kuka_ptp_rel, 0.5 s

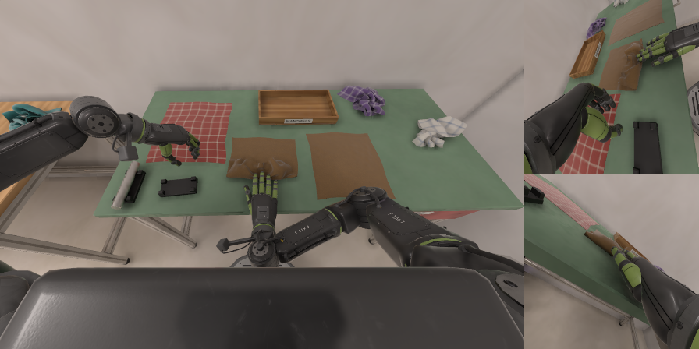R joints 45 13 -111 119 -26 -112 102, 326 11 817, 47 0 -88, 88 0 47, 29, tips 56 104 74, 27 144 97, 4 152 104, -17 142 102, -40 123 85. L joints 67 73 -70 119 90 -55 -12, 415 233 961, -1 0 -100, -58 81 1, 36, tips 15 -22 125, 21 -72 125, 4 -72 125, -13 -73 121, -27 -75 109. Torso joints 434. Base. Head 0 58. Camera 91 2 1388, 53 0 -85, 0 -100 0

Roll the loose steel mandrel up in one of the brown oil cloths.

R: PTP_REL {A1 -0.64, A2 0.69, A3 2.63, A4 0.45, A5 -0.43, A6 1.10, A7 -2.49}
R: GRIP(29.9)
R: SET_middle({middle_x 0.0, middle_y -0.5, middle_z -0.4})
R: SET_ring({ring_x 0.5, ring_y 0.3, ring_z -0.5})
L: PTP_REL {A1 -0.06, A2 0.00, A3 -0.04, A4 0.02, A5 -0.08, A6 0.08, A7 0.02}
L: GRIP(35.9)
